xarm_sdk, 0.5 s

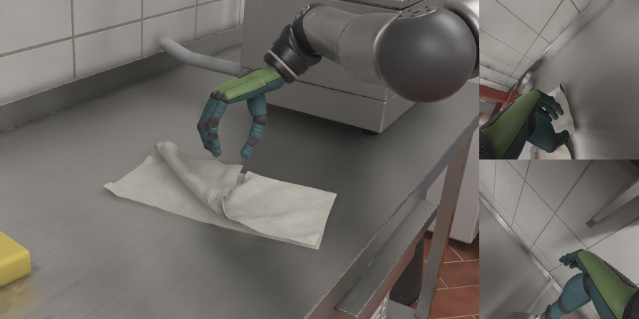R 663 -40 1239, 0 0 -100, 100 2 0, 96, tips 15 -12 123, 21 106 124, 4 106 125, -13 107 122, -28 104 102. L 536 248 901, -2 25 -97, -96 -28 -5, 30, tips 14 -24 124, 21 -69 126, 4 -68 125, -13 -68 121, -28 -71 109. Camera 288 1147 1313, 23 -88 -42, -96 -28 7
right.set_servo_cartesian([662.5, -39.6, 1238.7, -180.0, 0.0, 91.2])
right.set_gripper_position(850)
right.move_thumb(14.9, -12.0, 123.1)
right.move_index(21.1, 105.6, 124.2)
right.move_middle(3.9, 106.3, 125.3)
right.move_ring(-12.6, 106.7, 121.6)
right.move_little(-28.2, 104.4, 102.2)
left.set_servo_cartesian([536.4, 247.7, 901.1, -176.8, 14.1, -73.2])
left.set_gripper_position(262)
left.move_thumb(14.4, -24.3, 123.9)
left.move_index(21.2, -69.5, 125.6)
left.move_middle(3.9, -68.1, 125.1)
left.move_ring(-12.6, -68.5, 121.5)
left.move_little(-27.5, -70.7, 109.1)

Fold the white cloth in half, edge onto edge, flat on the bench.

right.set_servo_cartesian([662.6, -39.7, 1238.6, -180.0, 0.0, 91.2])
left.set_servo_cartesian([528.2, 242.2, 894.6, -177.2, 22.4, -86.1])
left.set_gripper_position(249)
left.move_thumb(14.7, -24.4, 123.9)
left.move_index(21.3, -68.5, 125.6)
left.move_middle(3.7, -67.9, 125.2)
left.move_ring(-12.6, -68.4, 121.7)
left.move_little(-27.0, -70.8, 108.7)
